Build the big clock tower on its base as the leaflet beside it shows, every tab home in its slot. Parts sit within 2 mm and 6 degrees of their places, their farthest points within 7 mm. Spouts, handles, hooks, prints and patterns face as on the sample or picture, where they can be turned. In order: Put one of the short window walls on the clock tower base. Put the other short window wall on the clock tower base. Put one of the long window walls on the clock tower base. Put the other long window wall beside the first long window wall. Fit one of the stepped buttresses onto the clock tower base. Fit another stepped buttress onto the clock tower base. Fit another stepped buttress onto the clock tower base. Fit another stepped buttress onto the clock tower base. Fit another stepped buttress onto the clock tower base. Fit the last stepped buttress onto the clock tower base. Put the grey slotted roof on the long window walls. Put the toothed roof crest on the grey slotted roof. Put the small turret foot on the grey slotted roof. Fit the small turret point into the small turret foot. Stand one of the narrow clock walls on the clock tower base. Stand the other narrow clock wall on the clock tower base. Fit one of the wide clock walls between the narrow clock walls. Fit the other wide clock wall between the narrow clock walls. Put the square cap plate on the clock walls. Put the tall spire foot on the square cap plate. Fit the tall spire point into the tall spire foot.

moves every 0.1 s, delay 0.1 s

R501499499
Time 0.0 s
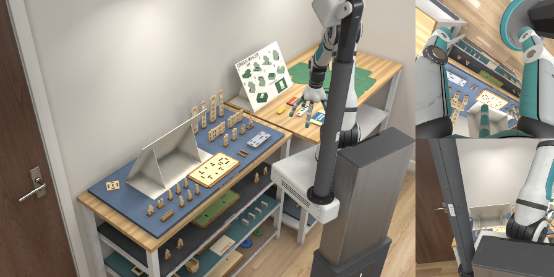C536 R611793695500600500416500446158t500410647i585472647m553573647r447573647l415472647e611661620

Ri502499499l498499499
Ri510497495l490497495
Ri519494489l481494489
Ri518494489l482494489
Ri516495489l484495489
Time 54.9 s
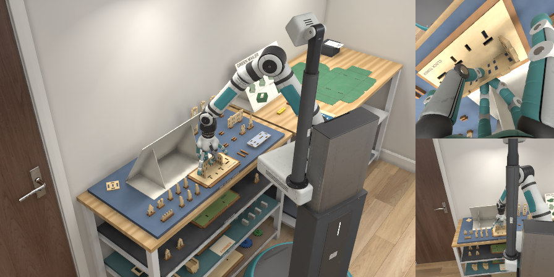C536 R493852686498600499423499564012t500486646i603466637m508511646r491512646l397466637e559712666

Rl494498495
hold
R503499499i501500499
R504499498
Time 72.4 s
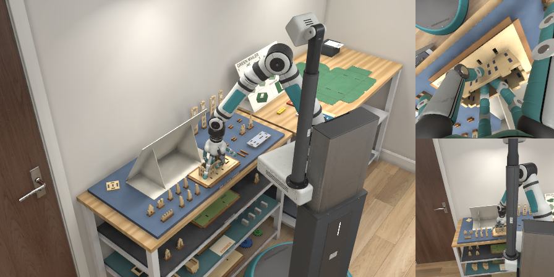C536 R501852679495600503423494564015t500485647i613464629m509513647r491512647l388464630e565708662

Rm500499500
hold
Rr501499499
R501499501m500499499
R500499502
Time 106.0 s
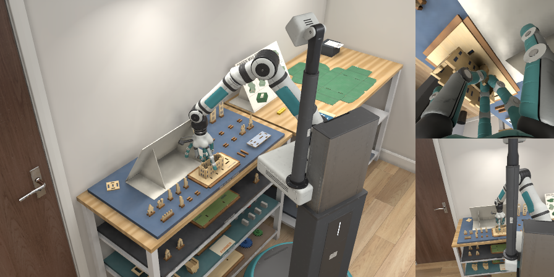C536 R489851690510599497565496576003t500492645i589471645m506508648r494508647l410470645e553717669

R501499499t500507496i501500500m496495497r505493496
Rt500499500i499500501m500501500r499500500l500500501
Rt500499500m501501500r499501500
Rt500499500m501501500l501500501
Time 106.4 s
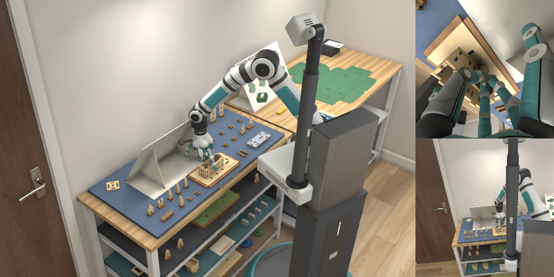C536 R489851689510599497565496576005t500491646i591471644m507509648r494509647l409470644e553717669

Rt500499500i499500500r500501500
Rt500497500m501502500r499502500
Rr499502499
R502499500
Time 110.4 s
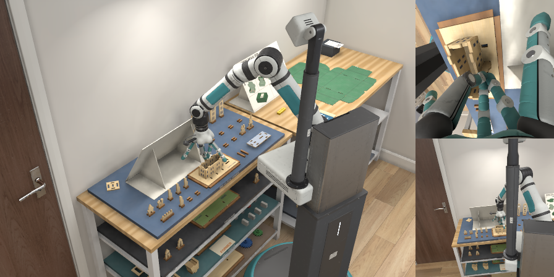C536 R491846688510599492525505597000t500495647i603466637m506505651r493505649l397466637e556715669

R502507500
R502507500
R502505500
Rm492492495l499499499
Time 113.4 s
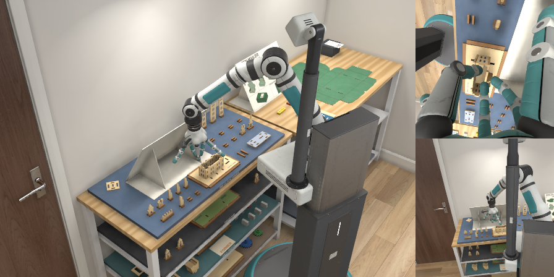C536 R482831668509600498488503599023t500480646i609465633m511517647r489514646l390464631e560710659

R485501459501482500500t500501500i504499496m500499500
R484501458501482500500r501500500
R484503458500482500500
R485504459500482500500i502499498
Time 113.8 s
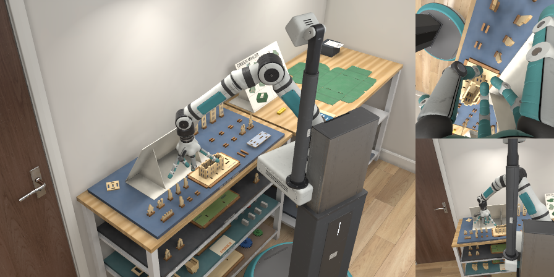C536 R475832649509600503460501592022t500481646i609464632m511516647r489515646l388463630e555713651

R485506460501482500500m499499499
R485509460501482500500
R487515463501482500500i504499496m500499500
R488520467501483499500
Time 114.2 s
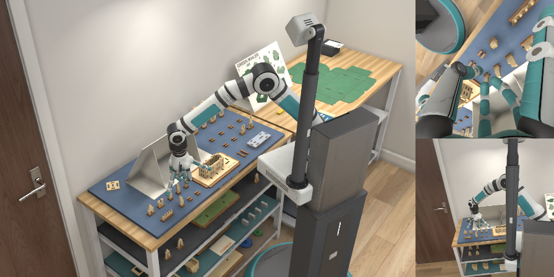C536 R468836631508599507436500577021t500481646i609464633m511515646r490514646l388463630e549718643

R492522479500487499500
R497520491500491500500
R501511498
hold
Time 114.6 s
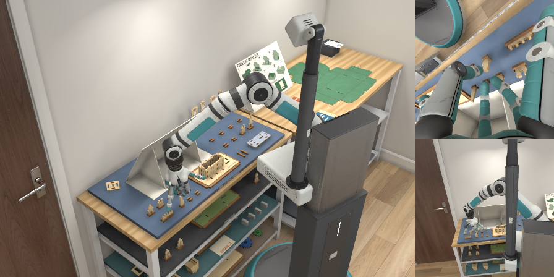C536 R464845624508599510424500565021t500481646i609464632m511515647r490514646l388463630e543725637

R501499500
hold
hold
hold
R501506500
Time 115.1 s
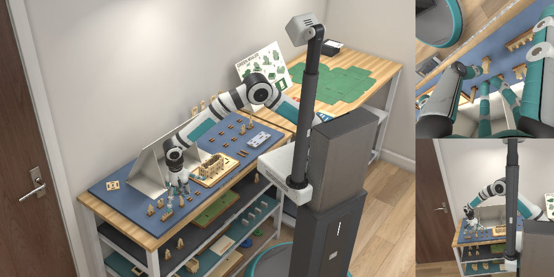C536 R464845623508599509424500565021t500481646i609464632m511515647r490514646l388463630e542726637

R501513500
R501515501
R501513501
R501507500
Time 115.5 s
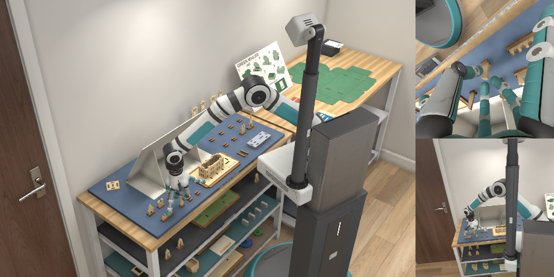C536 R464851624508599509424500565021t500481646i609464632m511515647r490514646l388463630e540728636

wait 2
Rt500501500m499498500r500499500l499500499
Rt500504500m497496500r502497500
hold
Rt500504500m496496499r503497500
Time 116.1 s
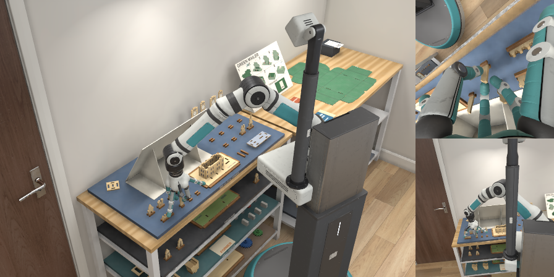C536 R464852623508599509424500565018t500483646i609464632m510513647r490514646l389464631e540729636

Rt500504500m496495499r503496500
Rt500504500m497496500
Rt500504500m497496500r503496500
Rt500505500m496495501r503496500
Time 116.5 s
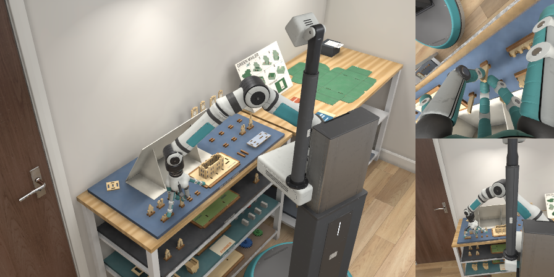C536 R464852623508599509424500565008t500488646i609464632m507509647r492510647l389464631e540729636

Rt500499500m499500499r504495500
Rt500503498i503499497m497496497r503497498
Rt500509494i501500499m494492493r506493494l501500500
Rt500515491i498501502m491489491r508490491l504501503
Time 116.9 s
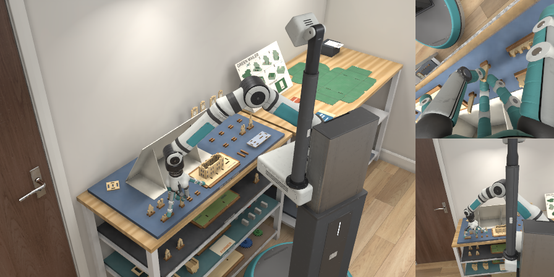C536 R464852623508599509424500565006t500488647i609464632m507508648r493508648l389464631e540729636

Rt500516490i495502504m490488490r509489490l506502505
Rt500515491i495502504m490488491l505502504
Ri495502504l503501502
Ri494502504r509490492l502501501
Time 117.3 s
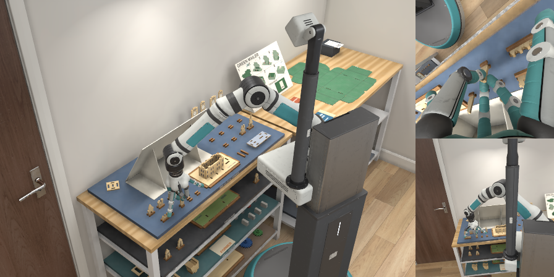C536 R464852623508599509424500565003t500490646i604466637m506507647r494507646l398467638e540729636

hold
R501498500
R501491500i496501503l497499498
R501484501500498500500i495501503
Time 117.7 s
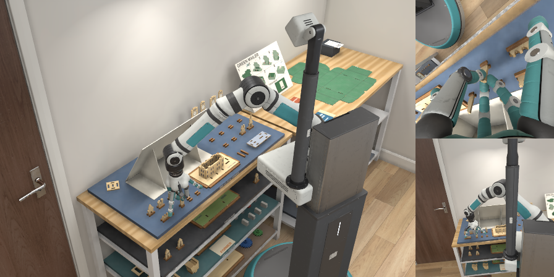C536 R464852623508599509424500565003t500490646i599468641m506507647r494507646l404469643e540729636

R503481506499493499500i497501502
R504481512498488499500i501500499
R506483518497485499500i500500499
R508484523497483498500
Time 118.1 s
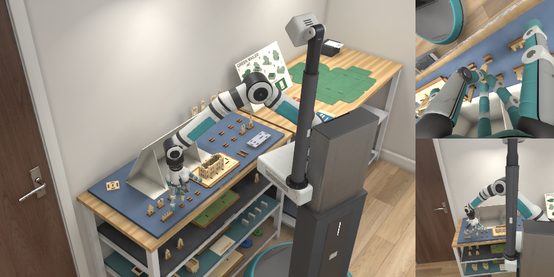C536 R465845626508599509418502557003t500490646i595469643m506507647r494507646l403469642e543725638

R509486526497482498500i497501501
R508488526496482499500i495501502
R508489526496483499500
R509490527497483499500
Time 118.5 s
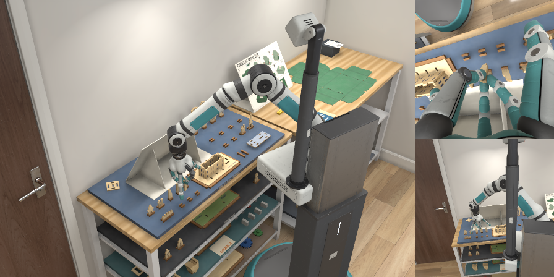C536 R468839637508600505405506532003t500490646i593470643m506507647r494507646l403469642e547719644

R509491527497482499500
R509490527497482499500
R509491527497482499500
R509491527497482500500
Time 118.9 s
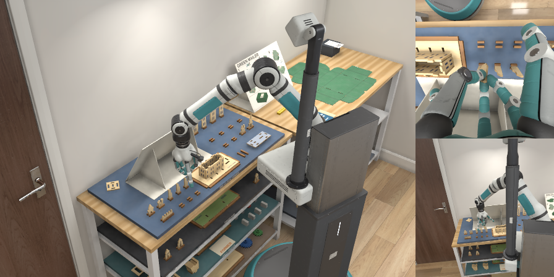C536 R471835649508600502400508505003t500490646i590470644m506507647r494507646l403469642e551716650

R509492528497482500500
R509493528497482500500
R509495527497482500500
R509496527496482500500
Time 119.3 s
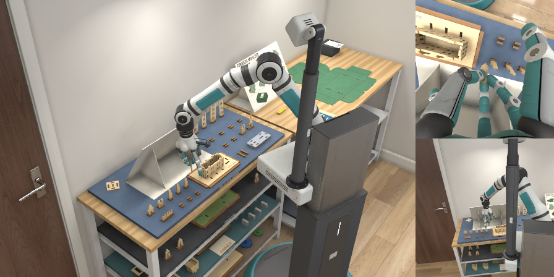C536 R475832661508600499403508477003t500490646i590470644m506507647r494507646l403469642e555713655

R509498528496482500500t500514492i499501501m490487490r510491492
R509501528497482500500
R509506526497483501500
R508511524497483501500
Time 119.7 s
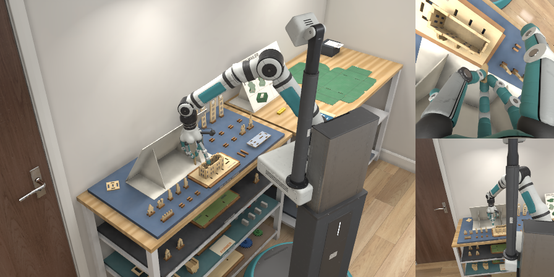C536 R478832674509599496413506451003t500491646i590471645m506507647r494507646l403469642e556713661

R507517519497482501500
R505522513497483501500
R503521506498487501500
R502515502498491501500
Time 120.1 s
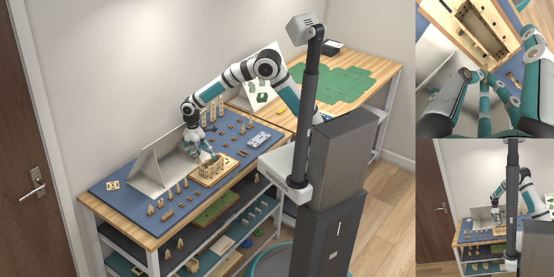C536 R481839682509599493429501429003t500491646i589471645m506507647r494507646l403469642e554715666

R502507500499495501500
hold
hold
hold
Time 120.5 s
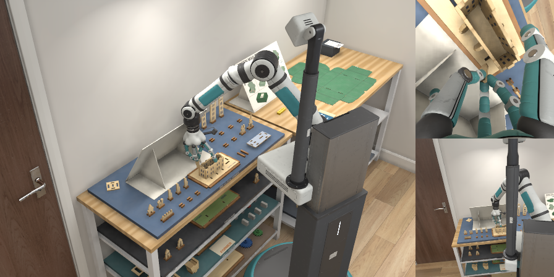C536 R481844683509599492436499423003t500491646i589471645m506507647r494507646l403469642e552717667

hold
R504503497500499498500
R507507495500498497500
R506510496500499498500
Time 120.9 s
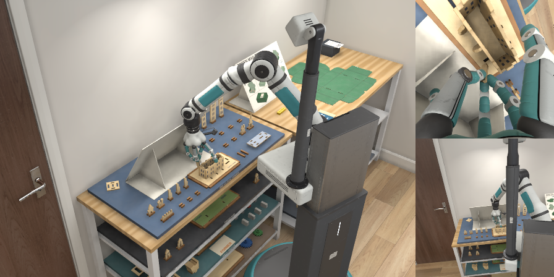C536 R482845682511599492437501423003t500491646i589471645m506507647r494507646l403469642e551717667

R504510497500500499500
R502506498
hold
R501499500t500514491m489487489r509491493
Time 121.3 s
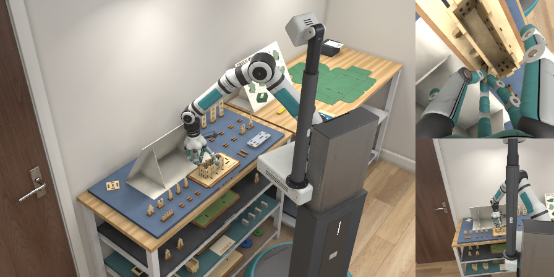C536 R483849681513599492437502422003t500491646i589471645m506507647r494507646l403469642e549719666

hold
hold
hold
hold
R502503500
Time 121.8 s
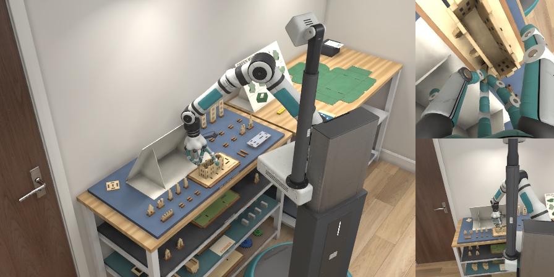C536 R483849681513599492437502422003t500491646i589471645m506507647r494508647l403469642e549719667

R502506500500499501500
hold
hold
R502500499
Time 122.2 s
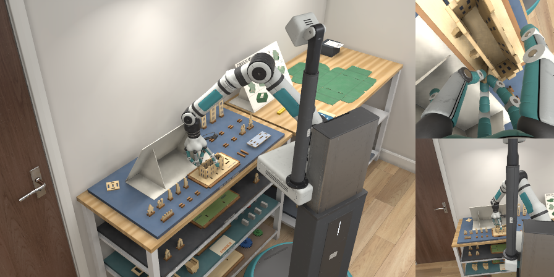C536 R483850681512599492438501422003t500491646i589471645m506507647r494508647l403469642e549720667

hold
hold
Rt499517489i501499499m488484487r511489491l497499498
Rm488485488
Rt500506496i501500500m496495496r504496497l499500500
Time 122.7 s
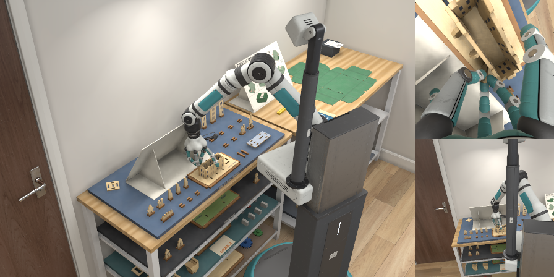C536 R483850681512599492438501422003t500491646i589471645m506507647r494508647l402468641e549720667

R502499500t500499500i500501501m500501500r500501500l502500501
Ri499501501m500501500r499501500
Rt500499500m500501500l501500501
Ri499500500r500501500l501501501
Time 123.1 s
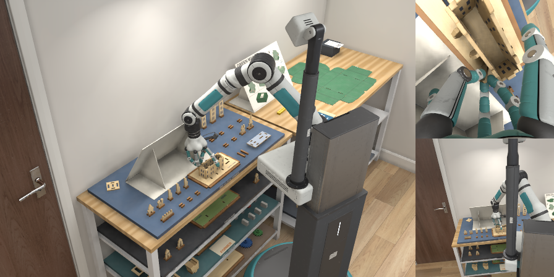C536 R483850681512599492438501422006t500489646i590471645m507509647r493509647l403468642e549720667

Rt500497499i501499499m502502499r499502499l499500500
hold
Rt500498500m502502500
Rt500500501m502502501
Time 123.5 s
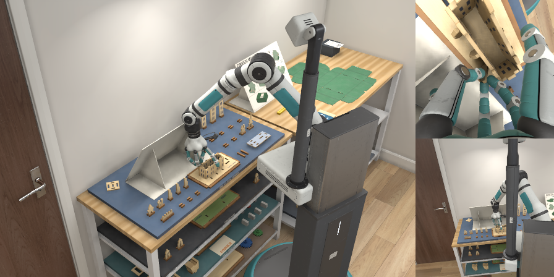C536 R483850681512599492438501422010t500487646i590471645m507509646r492510646l403469642e549720667

R501499499500500501500t500501500m502502501
R501497499502501504500t500501500
R501494500505502506500m503503502
R501492500507503508500i504499498m502502501l495498497
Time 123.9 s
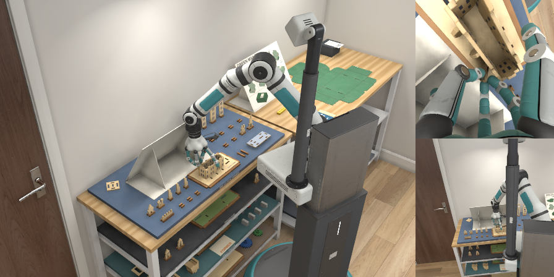C536 R483850681508599494437501423011t500487646i590471645m508511646r491511646l404469642e550719666

R501492500508505509500i510497494m500501500l494498496
R501493500507508509500t500499500i515495491m499499499l489496492
R502494500506510508500i515495490l493498494
R502494500505511507500i512496491
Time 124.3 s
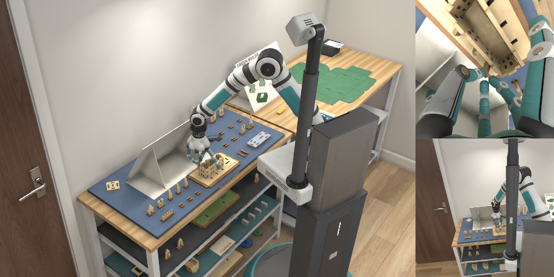C536 R482847682495600505429500429012t500487646i602467638m509512647r491511646l396466637e556713663

R501494499504512507500i508498494l496499497
R501496500503513506500i505498496l495498496
R502496500502513506500
R502497500501513505500l496498496
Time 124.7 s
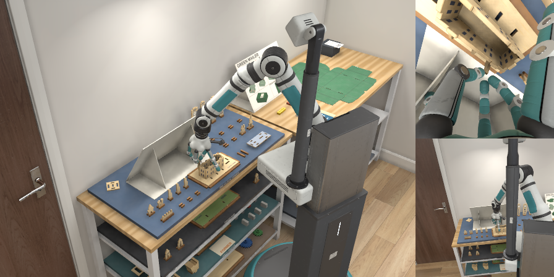C536 R482845682487598512417496444012t500486646i612464630m508511646r491511646l394467636e560710661

R502497500500513505500l497498497
R502497500500513505500l496497496
R503497500500513505500l494494494
R503497499499512504500l494494493
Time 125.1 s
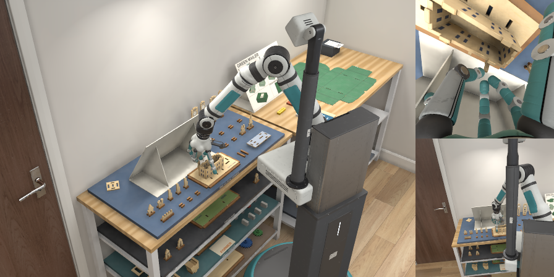C536 R482844682482597515409489460012t500486646i612463630m508511646r491511646l393467635e562709660

R502498499499509503500l495495494
R502499500500505502500l494495493
R502499501l493495492
hold
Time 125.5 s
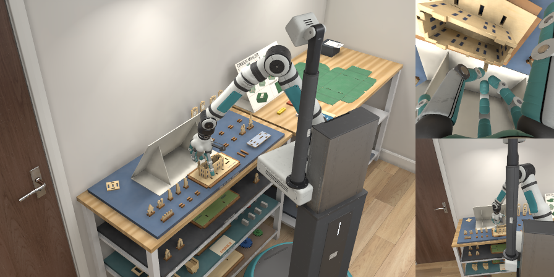C536 R482844682480597517406486471012t500486646i612463630m508511646r491511646l388462629e563708659

Rt500501500m499499500r501500500l497500498
Rt500504500m497496500r503497500l501502502
hold
Rt500504500m497496500r503496500l503502503
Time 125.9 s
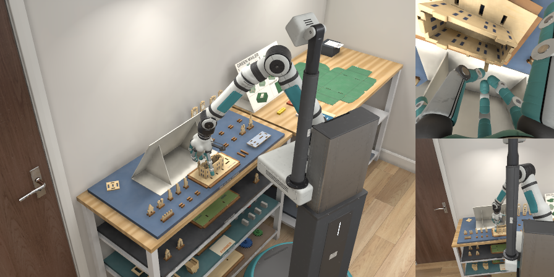C536 R482844682480597517405486471008t500488646i612463630m507510647r492510647l385462627e563708659

Rt500504500m496496500r503496500
Rt500504500m495495502r504496501
R501499500499500499500t500504500m495495501r505495501
R501502501495501494500t500504498m495494496r506495497l500500501
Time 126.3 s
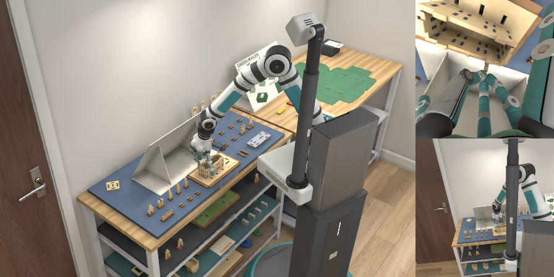C536 R482844682480597517405486471002t500493646i612463630m506507650r493507649l388463629e563708659

R501504501491500490500t500515490i497501502m487485489r512487488l503501503
R500505500490500489500t500519487i494502505m484482487r514484486l506502505
R501504500491500489500t500512493i494502505m488488493r510490492l506502505
R503503498492500491500t500507496i494502505m492492495r508493495l506502505
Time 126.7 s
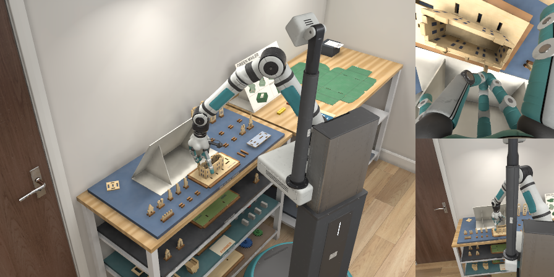C536 R482845682495600505404496473000t500495645i608465633m505504650r494504648l392464633e559711662

R506503496494500494500t500504498i494502505m493494496r507495497l506502504
R507503496497500497500i497501503r507495496l504502503
R506503496i500501500l500501500
R505505497i502500498l497499498
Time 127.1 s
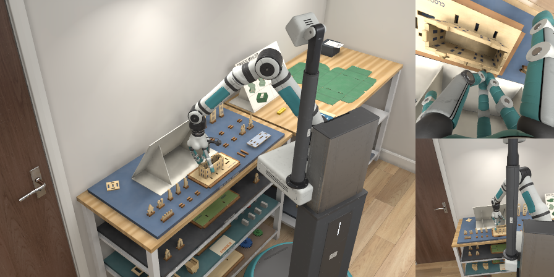C536 R484846680502600498404502473000t500494646i604466637m506504650r493504649l398467637e556714664

R504507499i505499496l497499498
R503508500l497499498
R503509499
R502508499
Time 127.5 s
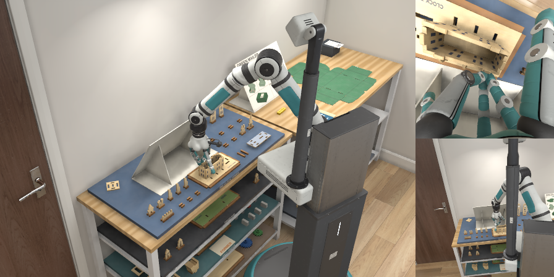C536 R485847680502600498404502473000t500495646i607466635m506504650r493505649l394466635e555714664

hold
Ri501499499
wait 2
R501498500
R501489501
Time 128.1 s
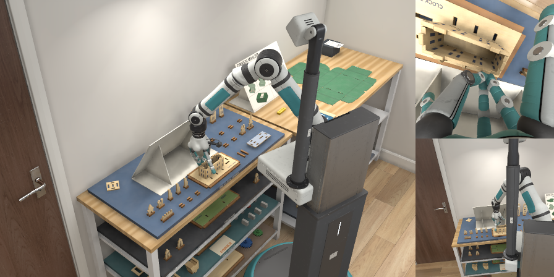C536 R485847680502600498404502473000t500494646i609464632m506504650r493505649l394466635e555714664

R501482502500500500500
R501481501t500506496m492493495
R501488500t500507496i499500501r508494495l501500501
Rt500508495m491492494r508493494
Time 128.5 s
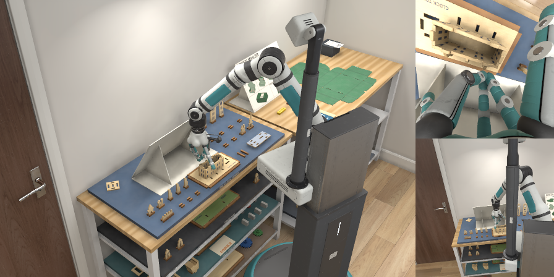C536 R484841680503600498404502473000t500494646i609464632m506504650r493505649l393466634e558712663

R501499500t500509495m491491494r509493494l502500501
Ri499501501m490490493r509492493
Rt500510494l501501501
Rt500504498i494502505m493495496r506496496l506502504
Rt500502499i496501503m494496497r505497497
Ri498501502m494496497r505498497
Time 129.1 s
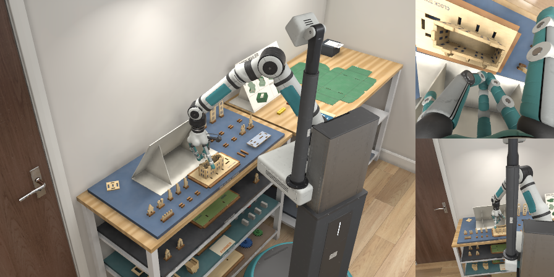C536 R484841680503600498404502473000t500494646i606466636m506504650r493505648l398467638e558712663

Rt500502498i501500499m494496497r505497497l501500501
Rl499500499
R501498499i503499497l498500499
R500494498501504499500t500499499i504498497m497499498r503500498l496499497
R499489496502509499500t500493500i507498494m502506498r499506498l491497494
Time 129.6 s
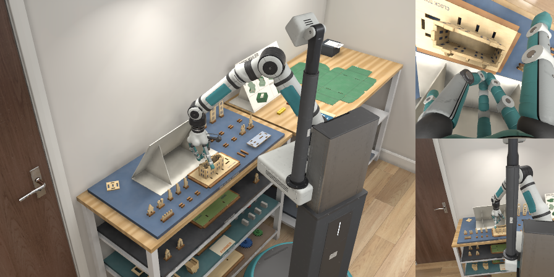C536 R484840680503600498404502473000t500494646i603467638m506504650r493505648l399467639e558712663

R495488490503513499500t500489501m501506495r496510500l490497492
R491490484504517498500t500490501i505498496m505511498r496509499l491497493
R489494481505518498500m504508499
R488498480505518499500i504499497
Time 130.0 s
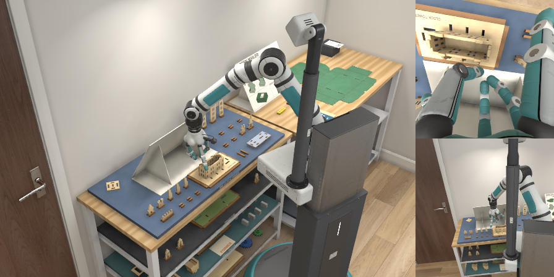C536 R481836675506600502400506496016t500483646i607465635m508511647r490513647l390465632e558712660

R488500480505518499500i504499497r500501500l497499497
R488501480505518499500i504499496
R489502480505518499500i503499496
R489503480505517500500i504499496
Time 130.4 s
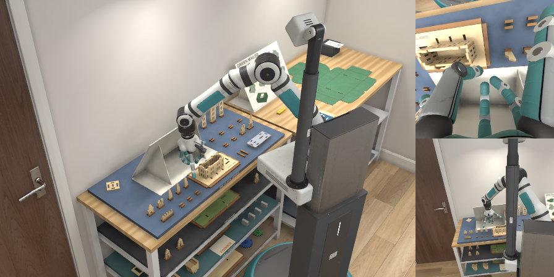C536 R475837666509599509403507524020t500482646i609465632m510515647r489515646l389464631e553714656

R489505480505517500500i502499498
R489506481505518500500
R490510483505518501500i502499498
R492513486505517501500i504499496
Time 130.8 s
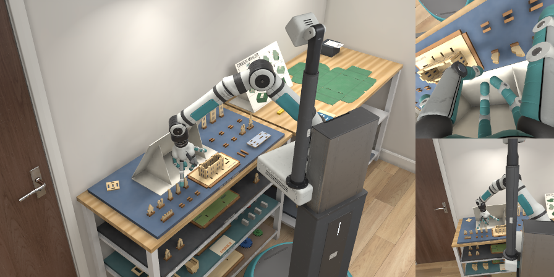C536 R470839658512598514413504549020t500482646i609465633m510515647r490515646l389464631e547719651

R496513491505513501500
R498511496503508501500
R500506499501504500500i502499498
R501501500
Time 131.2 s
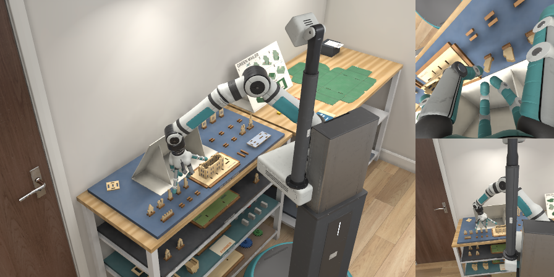C536 R468845655514597517423500564020t500482646i610465632m510515647r490515646l389464631e542724648

hold
R502499500500500501500i504499496
hold
hold
